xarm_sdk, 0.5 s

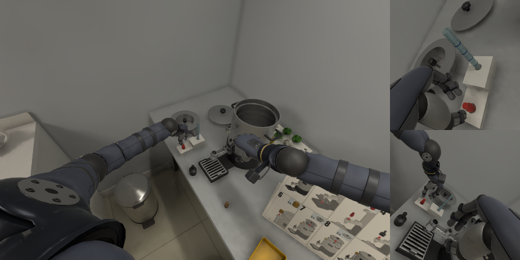R 521 105 249, 17 28 -94, 46 83 33, 20, tips 15 29 124, 24 64 125, 6 65 126, -10 40 66, -22 39 60. L 606 392 76, 0 0 -100, -97 -25 0, 24, tips 15 -27 125, 24 -66 126, 7 -66 125, -10 -40 66, -22 -39 60. Base. Camera 120 40 762, 61 35 -71, 50 -87 0
right.set_servo_cartesian([520.8, 105.4, 248.6, 160.9, 0.4, 150.7])
right.set_gripper_position(178)
right.move_thumb(14.9, 29.2, 124.3)
right.move_index(24.3, 64.1, 125.5)
right.move_middle(5.9, 64.5, 125.6)
right.move_ring(-9.8, 40.0, 65.9)
right.move_little(-21.5, 39.1, 59.6)
left.set_servo_cartesian([605.7, 392.3, 76.3, 180.0, 0.1, -75.4])
left.set_gripper_position(214)
left.move_thumb(15.0, -27.2, 124.5)
left.move_index(23.6, -66.4, 125.7)
left.move_middle(6.8, -66.3, 124.9)
left.move_ring(-9.8, -40.2, 66.5)
left.move_little(-21.6, -39.2, 60.0)
base.move(0.0, 0.0, 0.0)

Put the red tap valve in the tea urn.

right.set_servo_cartesian([520.7, 105.4, 248.7, 160.9, 0.4, 150.7])
right.move_thumb(14.9, 29.3, 124.3)
right.move_index(24.3, 64.2, 125.5)
right.move_middle(6.1, 64.6, 125.9)
right.move_ring(-9.8, 40.0, 66.1)
right.move_little(-21.4, 39.0, 60.1)
left.set_servo_cartesian([605.6, 392.7, 44.0, 180.0, 0.1, -75.4])
left.move_thumb(15.2, -27.7, 124.9)
left.move_index(23.3, -66.7, 124.9)
left.move_middle(6.8, -66.4, 124.9)
left.move_ring(-9.9, -40.2, 66.1)
left.move_little(-21.4, -39.2, 60.0)
base.move(0.1, 0.0, 0.0)
